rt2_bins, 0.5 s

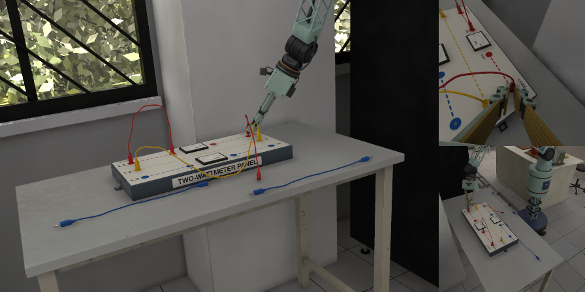R 108 -976 87, 43 -36 -83, -65 -76 0, 11. Camera 895 408 521, -40 -87 -30, -89 44 -9

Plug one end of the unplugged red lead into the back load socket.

0 129 128 117 130 131 128 255
